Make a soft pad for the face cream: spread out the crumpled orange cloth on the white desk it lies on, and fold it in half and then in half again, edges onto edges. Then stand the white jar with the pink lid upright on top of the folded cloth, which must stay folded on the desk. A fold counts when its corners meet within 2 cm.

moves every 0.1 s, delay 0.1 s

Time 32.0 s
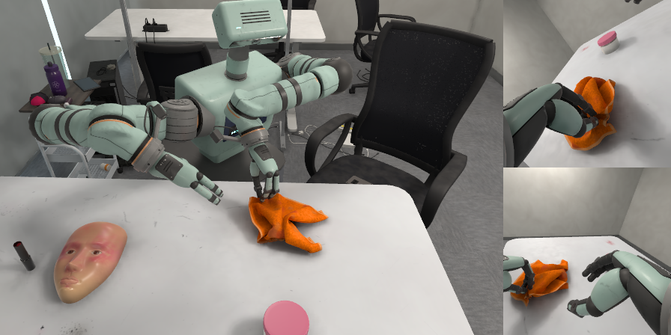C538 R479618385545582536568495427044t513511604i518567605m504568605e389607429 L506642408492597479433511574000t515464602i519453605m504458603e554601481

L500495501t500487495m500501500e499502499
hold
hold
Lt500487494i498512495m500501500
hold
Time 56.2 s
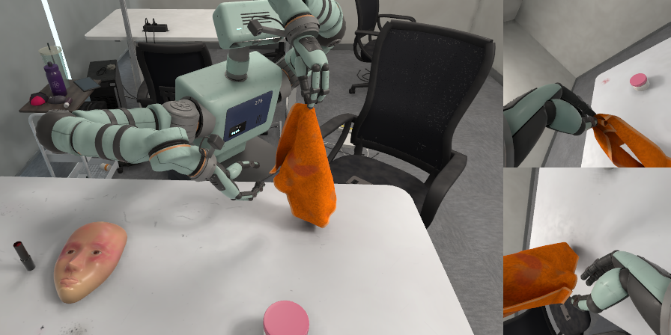C538 R503624403575517564520587454028t512519604i517560605m503559605e399605419 L527582406500598480452518586000t513463603i516452606m503461602e548575496

hold
hold
hold
hold
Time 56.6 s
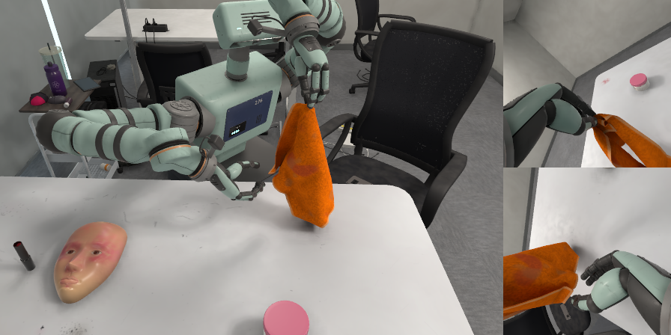C538 R503624403575517564520587454028t512519604i517560605m503559605e399605419 L527582406500598480452518586000t513463603i516452606m503461602e548575496

hold
hold
hold
hold
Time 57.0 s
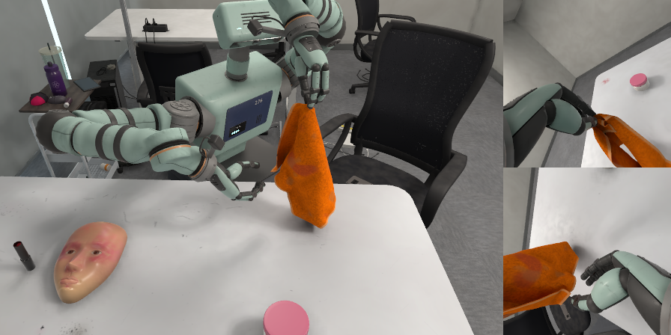C538 R503624403575517564520587454028t512519604i517560605m503559605e399605419 L527582406500598480452518586000t513463603i516452606m503461602e548575496

hold
hold
hold
hold
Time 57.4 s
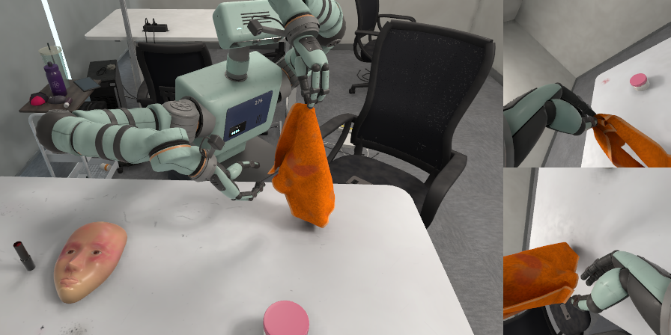C538 R503624403575517564520587454028t512519604i517560605m503559605e399605419 L527582406500598480452518586000t513463603i516452606m503461602e548575496

hold
hold
hold
hold
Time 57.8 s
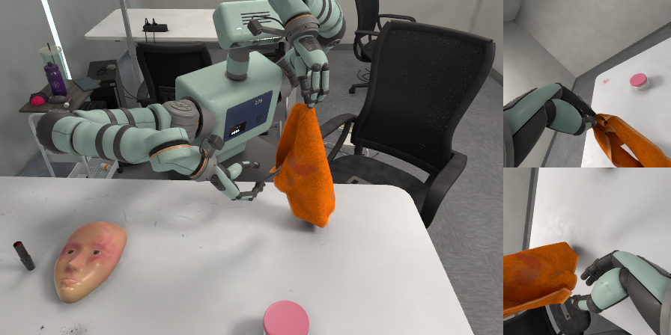C538 R503624403575517564520587454028t512519604i517560605m503559605e399605419 L527582406500598480452518586000t513463603i516452606m503461602e548575496

hold
hold
hold
hold
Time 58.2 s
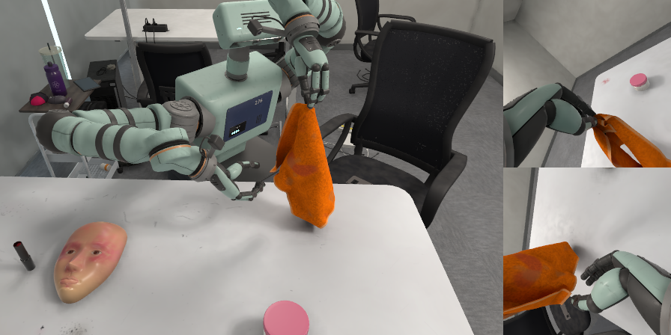C538 R503624403575517564520587454028t512519604i517560605m503559605e399605419 L527582406500598480452518586000t513463603i516452606m503461602e548575496

hold
hold
hold
hold
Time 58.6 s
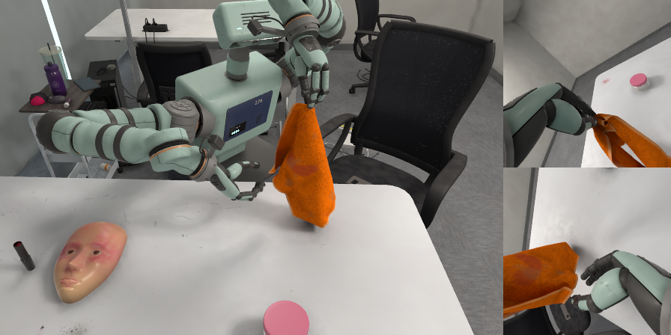C538 R503624403575517564520587454028t512519604i517560605m503559605e399605419 L527582406500598480452518586000t513463603i516452606m503461602e548575496

R501498502498499503500t500504500i500496500m500496500
R502498503496499507500i500498500m500498500
R504498504493499510500t501510498i500495499m500496499
R505498505491498513500t500501500i501500500m500499500
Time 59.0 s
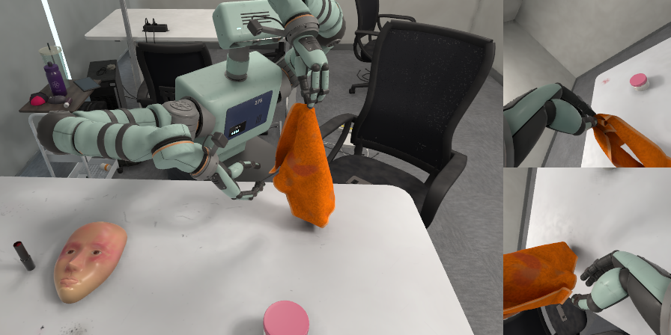C538 R504624403573522565516586452023t513522605i517558605m503557605e400605417 L527582406500598480452518586000t513463603i516452606m503461602e548575496

R506498505491498515500t500506498i500496499m500497499
R506498505491498515500t500497501i500500501m500499500
R506498506491498514500t500502500i500498500
R506498506492498513500t500496501i500501500m500501500e523494487
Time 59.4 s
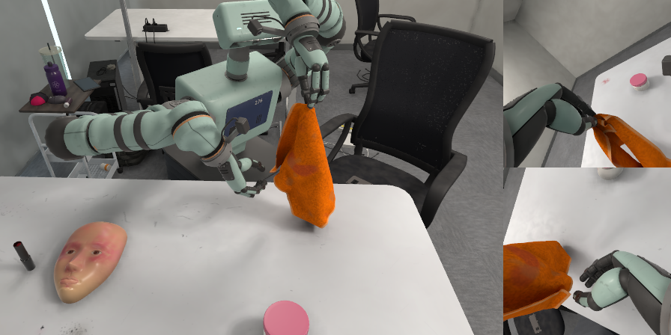C538 R506625404564545562500581441016t513527603i518555605m503555605e408605411 L527582406500598480452518586000t513463603i516452606m503461602e548575496

R508498507494498509500
R509498510496499505500i500501500
R510499511
R510498511
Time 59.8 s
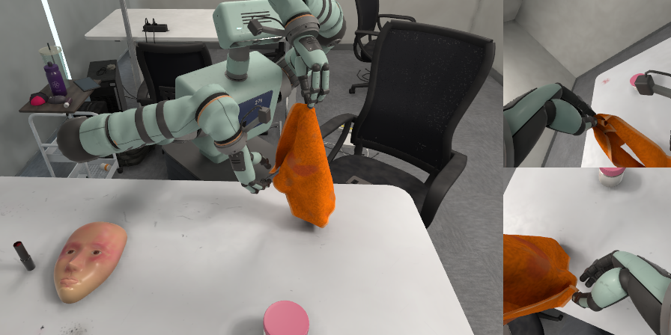C538 R509625407555560558490574434020t513523604i518556605m503556605e416603407 L527582406500598480452518586000t513463603i516452606m503461602e548574496

R508498509
R506498507
hold
hold
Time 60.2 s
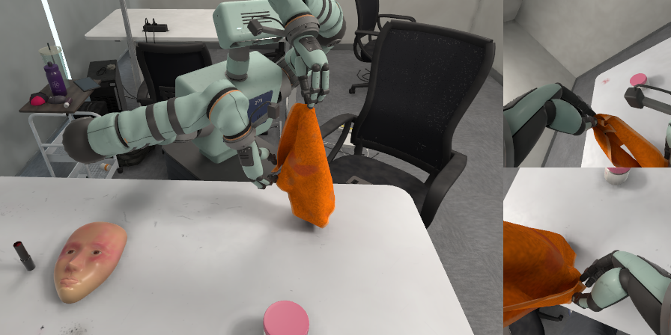C538 R512625410555560558490574433021t513523604i518556605m503556605e419602405 L527582406500598480452518586000t513463603i516452606m503461602e548575496

hold
hold
hold
hold
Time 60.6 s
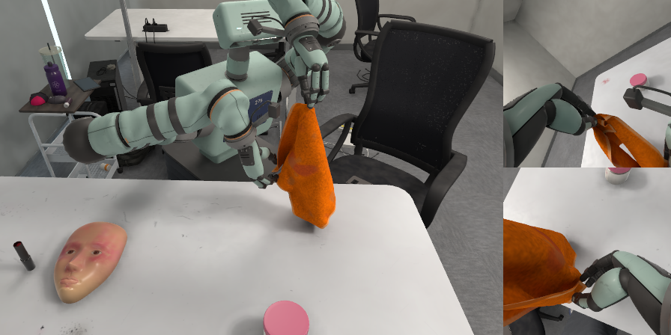C538 R512625410555560558490574433021t513523604i518556605m503556605e419602405 L527582406500598480452518586000t513463603i516452606m503461602e548575496

hold
hold
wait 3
R502497503t500504500i500498500m500497500
R503496504t500505500i500496500m500496500
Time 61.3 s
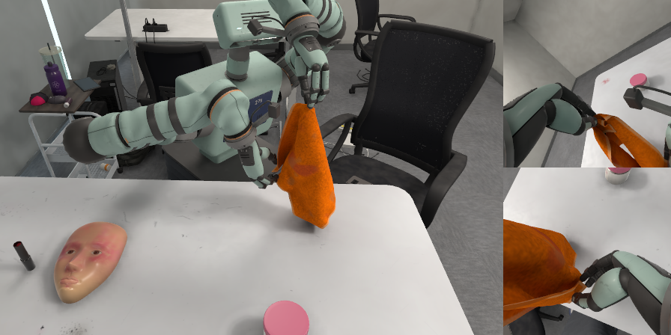C538 R512625410555560558490574433021t513523604i518556605m503556605e419602405 L527582406500598480452518586000t513463603i516452606m503461602e548575496

R503497505
R503498505t500504500i500496500m500496500
R502498504t500504500i500496500m500496500
Rt500504500i500496500m500496500
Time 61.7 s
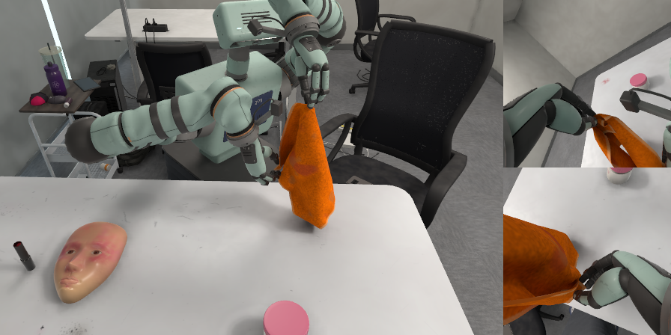C538 R514625412555560558490574433012t513528604i518552605m503552605e420602405 L527582406500598480452518586000t513463603i516452606m503461602e548575496

Rt500504500i500496500m500496500
Rt500504500i500496500m500496500
Rt500504500i500496500m500496500
Rt500504500i500496500m500495500
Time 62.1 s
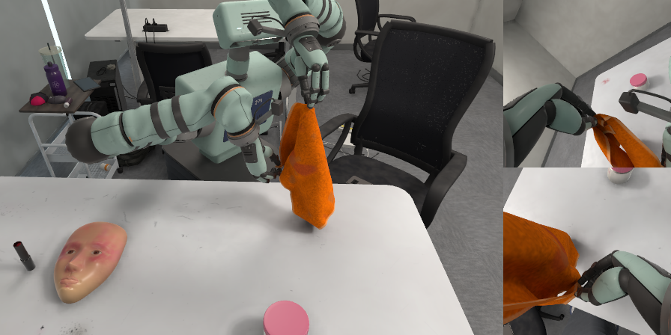C538 R514624412555560558490574433004t513532604i518548605m503548605e421602405 L527582406500598480452518586000t513463603i516452606m503461602e548575496

Rt500504500i500495500m500495500
Rt500505500i500495500m500495500
Rt500507500i500494499m500495500
Ri500496499m500498500
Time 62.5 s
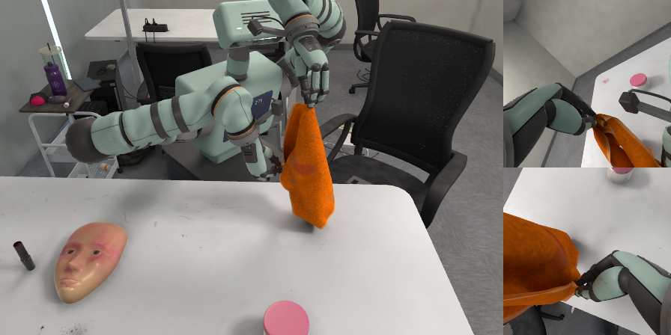C538 R514624412555560558490574433000t513533605i518545606m503543606e421602405 L527582406500598480452518586000t513463603i516452606m503461602e548575496

Rt501513496i499491497m500496498
Rt502522492i498486494m501492496
Rt503525490i497484493m501490495
Ri498485493
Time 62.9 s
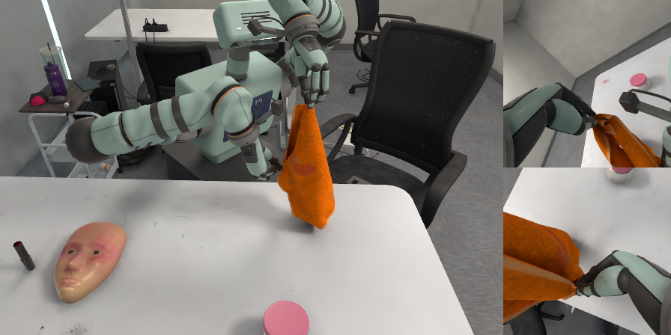C538 R514624412555560558490574433000t512536605i518542605m503541606e421602405 L527582406500598480452518586000t513463603i516452606m503461602e548575496

hold
Rt503524490
hold
hold
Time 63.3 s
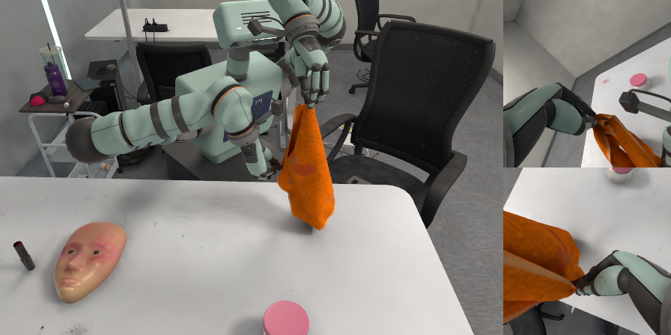C538 R514624412555560558490574433000t512536606i518540605m504541606e421602405 L527582406500598480452518586000t513463603i516452606m503461602e548575496

hold
hold
hold
hold
hold
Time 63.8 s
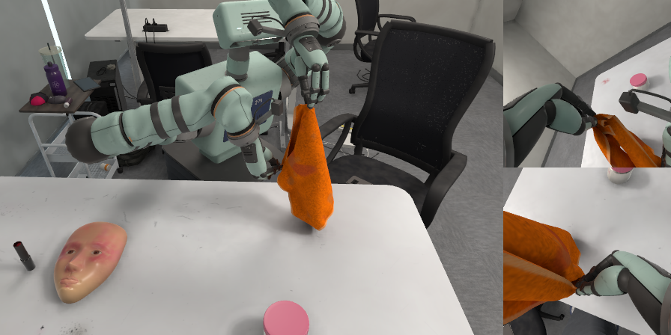C538 R514624412555560558490574433000t512536606i518541605m504541606e421602405 L527582406500598480452518586000t513463603i516452606m503461602e548575496

hold
R499499499498498500500
R498498495496495500500 L500499503
R497497490492492499500 L499499504500501501500
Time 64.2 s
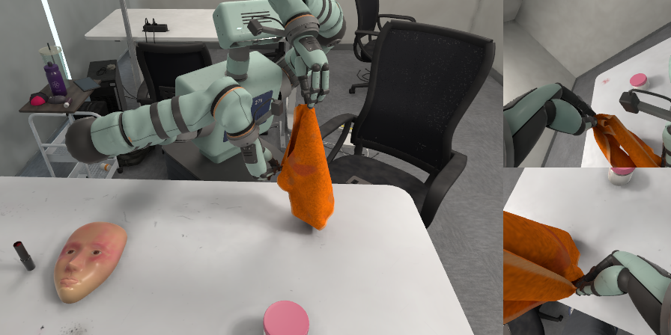C538 R513625411553561559492573432000t512536606i518541605m504541606e420602405 L527582406500598480452518586000t513463603i516452606m503461602e548575496

R496497485489490499500 L499500504501502501500
R495496481488489499500 L499500504501502501500
R495494478488488499500 L499500505501502501500
R495492477487487499500 L499500505
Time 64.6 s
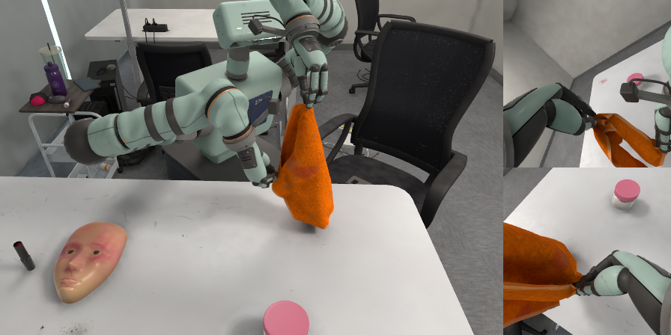C538 R511624403546569556504561421000t512536605i518541605m504541606e420603405 L527583407498598481454516587000t513463603i516452606m503461602e550575496

R495490476487487499500 L499500505500502501500
R496487475487488499500 L499500505500502501500
R497484475488488499500 L500500504501502501500
R498481476488488500500 L499500504
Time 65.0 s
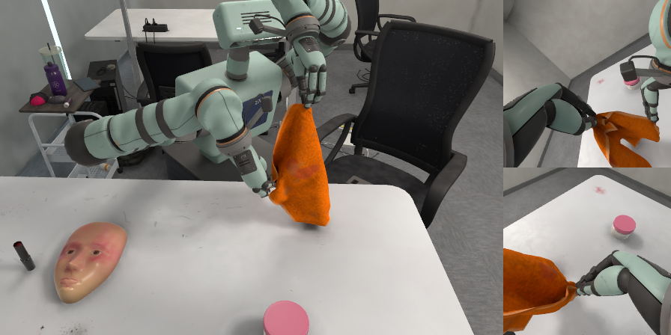C538 R509620391536579550522545413000t512536605i518541605m504541606e420603404 L526583408496598482456515589000t513463603i516452606m503461602e552575497

R499480476488489500500 L499500504500502501500
R500478478488489499500 L499500505500502501500
R501476480488489499500 L499500505
R502474483488488499500 L499500505501502501500
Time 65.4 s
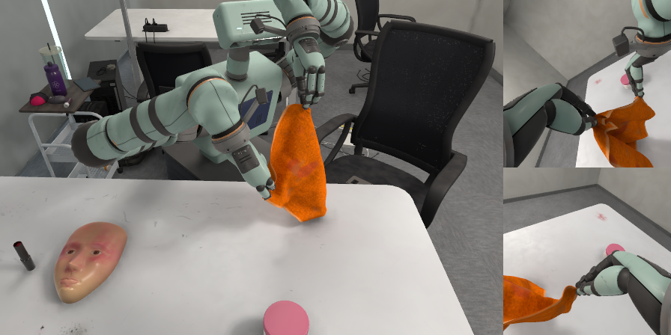C538 R508611379528587541538529412000t512536605i518540605m504541606e424603403 L526584409495598482458514590000t513463603i516452606m503461602e554575497

R503472485487488498500 L499500505
R504472486487488499500 L499500504501502501500
R505472488487488499500 L499500504
R505473491487487499500 L499500505500502500500
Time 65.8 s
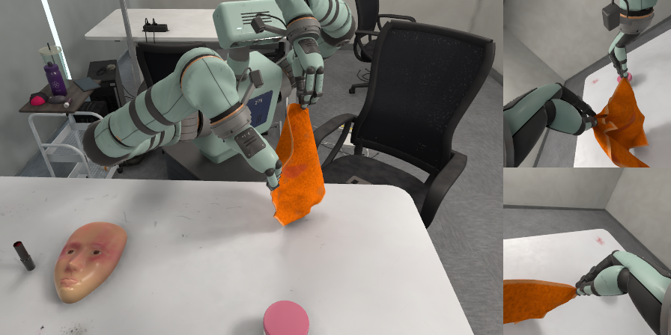C538 R510600372523593529554513417000t512536605i518540605m504541606e430601401 L525585410493598484461512591000t513463603i516452606m503461602e555575497

R505475495487487499500 L499500505500502501500
R505477497488488499500 L499500505501502501500
R504479498489489499500
R503484500491492499500 L499499504500501501500
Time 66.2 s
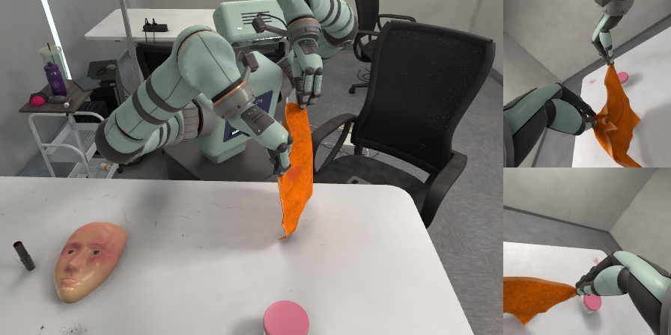C538 R512590368520597516570497428000t512536605i518540605m504541606e437599401 L525585412492599485463511592000t513463603i516452606m503461602e556575498

R502489501494495499500 L499499503500501501500
R501494501
R500497502499499500500
R500498502
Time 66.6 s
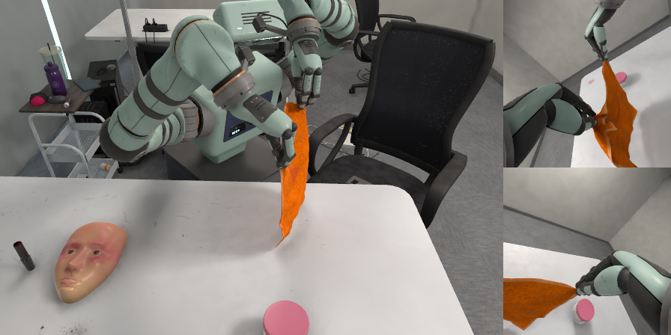C538 R513587367520597510574492434000t512536605i518540605m504541606e439598401 L524586412491599485464510593000t513463603i516452606m503461602e557576498

hold
hold
hold
hold
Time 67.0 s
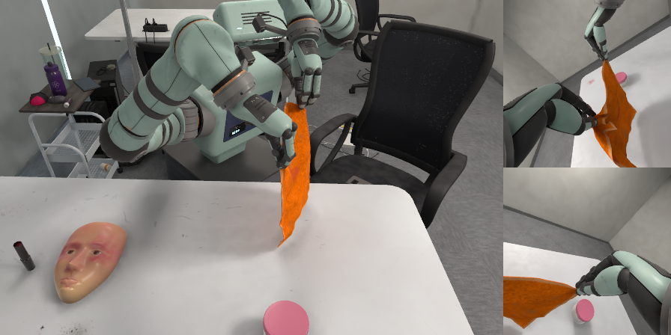C538 R513587367520597510574491434000t512536605i518540605m504541606e439598401 L524586412491599485464510593000t513463603i516452606m503461602e557576498

hold
hold
hold
hold
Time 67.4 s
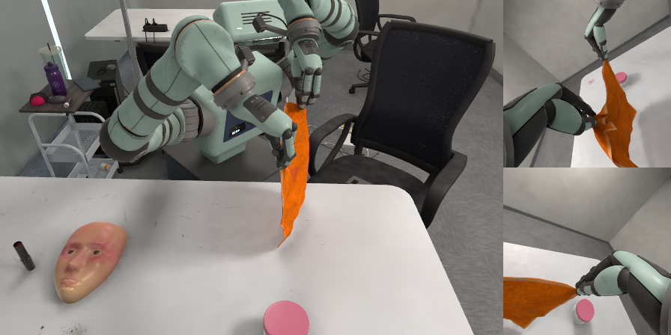C538 R513587367520597510574491434000t512536605i518540605m504541606e439598401 L524586412491599485464510593000t513463603i516452606m503461602e557576498

R505494506498502501500 L505502505499500502500
R511490510496504501500 L510507507498499504500
R519485516493506502500 L517514510497498507500
R526480521491508503500 L523519511496497511500
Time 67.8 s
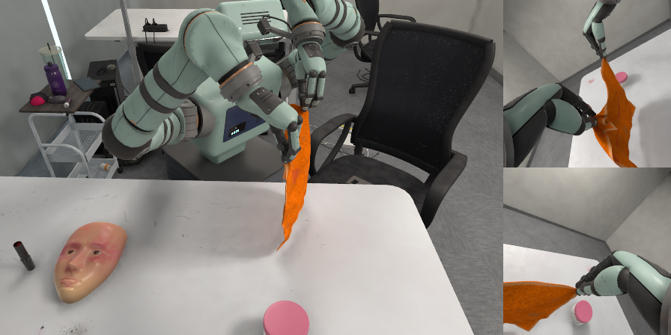C538 R516584369519598505572490431000t512536605i518540605m504541606e441596401 L527588413487598483462511592000t513463603i516452606m503461602e562577499

R530477523489509504500 L525521508495497513500
R531475524489510504500 L525522505495497513500
R529476523489510503500 L522520501495497513500
R525478521490509503500 L519516498496498511500
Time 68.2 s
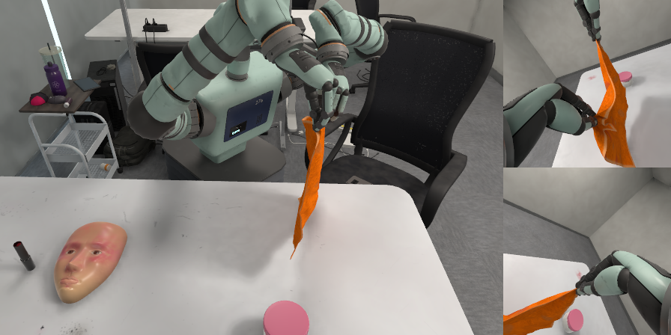C538 R529575378513598488562482424000t512536605i518540605m504541607e453588405 L538598415470592475456510589000t513463603i516452606m503461602e579587503

R519484517492506502500 L514510497497498508500
R513489512495504501500 L509505498498499506500
R505494506497502501500 L503502499499500503500t501493496i501508496m500496501
L500500500t500508500i501497499m500488502
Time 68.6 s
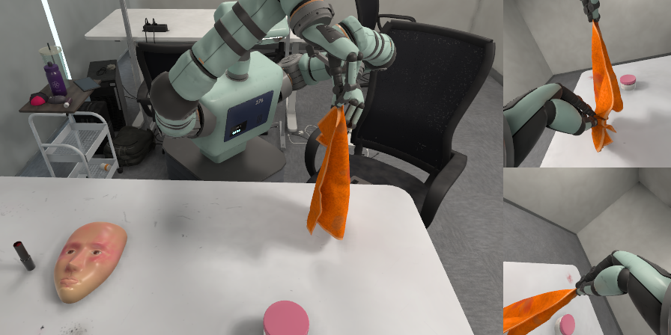C538 R536569384508597477556476421000t512536605i518540605m504541607e463581411 L543602414460587470453508588000t513463603i516452606m503461602e587595505

Lt500518501i501489499m500485502
Lt499520502i500487500m500483502
R500498502 Lm500488501
Lt500507501i500495501
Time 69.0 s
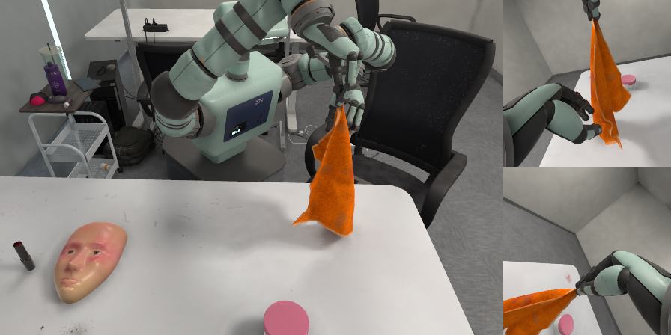C538 R536569384508597476556476421000t512536605i518540605m504541607e464581411 L543603413460587470453508588023t513478604i518442605m503444605e587596505

Lt500502500i500499500
hold
hold
L500498502
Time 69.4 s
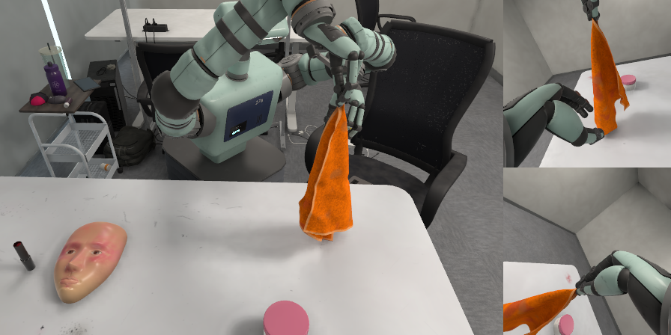C538 R537569384508597476556476421000t512536605i518540605m504541607e464581411 L543603413460587470453508588030t513482604i517439605m503440605e587596505

L501498505
L503498509
L506497515
L508498521500499501500e512505512
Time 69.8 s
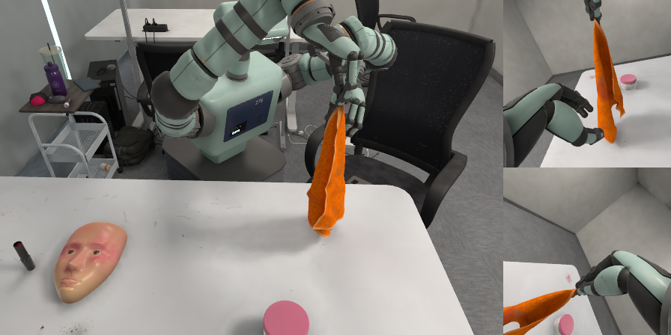C538 R536569384508597476556476421000t512536605i518540605m504541607e464581411 L543602415460587470453509588030t513482604i517439605m503440605e588596506

L509503525500497502500
L509509527500494503500
L510518527500491505500
L509524526500490507500
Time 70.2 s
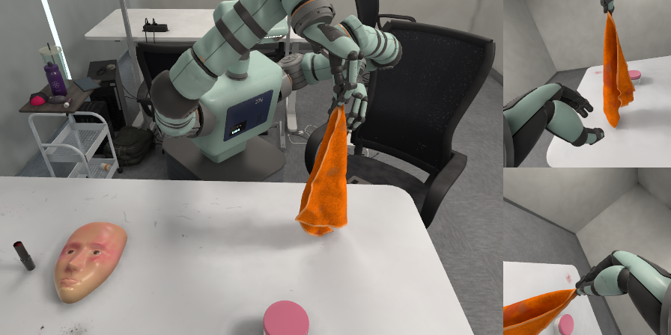C538 R536569384508597476556476421000t512536605i518540605m504541607e463580411 L548605426459585467447507584030t513482604i517439605m503440605e595598514

L508526524500490508500
L507524522500490507500
L504518517500492505500
L502511511500495503500
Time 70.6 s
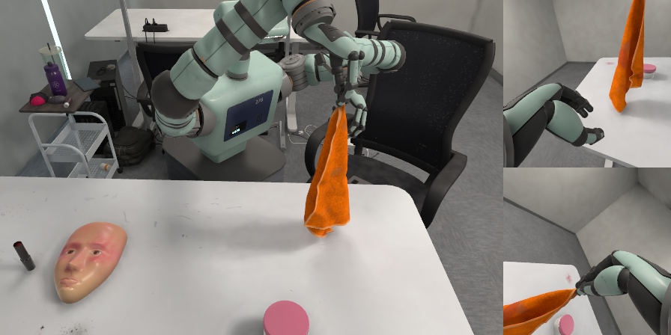C538 R537569384508597476556476421000t512536605i518540605m504541607e464580411 L551617436455580459434502575030t513482604i517439605m503440605e602604524

L500505505
hold
hold
hold
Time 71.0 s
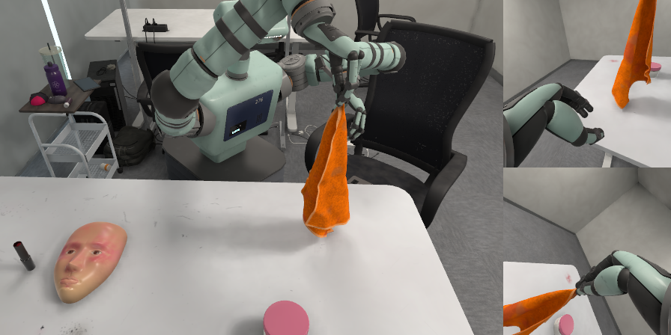C538 R537569384508597476556476421000t512536605i518540605m504541607e464580411 L552619437455579458432500573030t513482604i517439605m503440605e603606526

hold
hold
R498499501
hold
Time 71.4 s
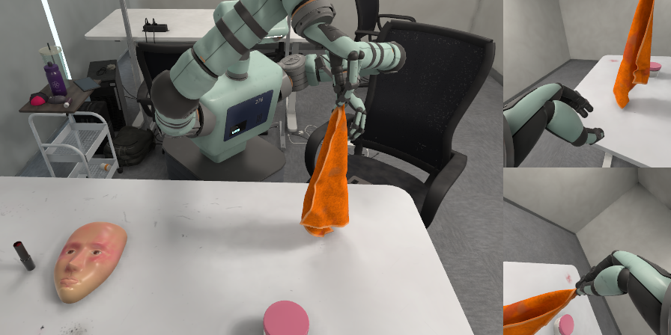C538 R537569384508597476556476421000t512536605i518540605m504541607e464580411 L552619437455579458432500573030t513482604i517439605m503440605e603606526

hold
L499499501
hold
hold
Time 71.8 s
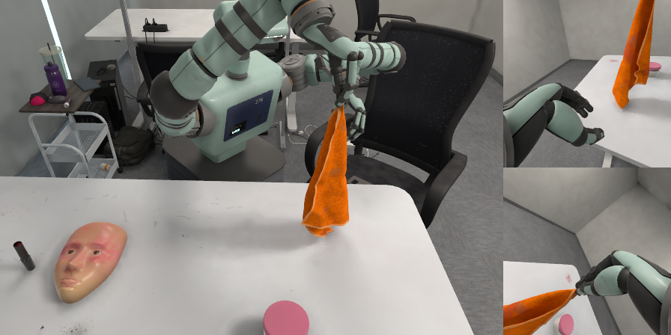C538 R536569384508597476556476421000t512536605i518540605m504541607e463581411 L551619437455579458432500573030t513482604i517439605m503440605e603606526

hold
hold
hold
hold
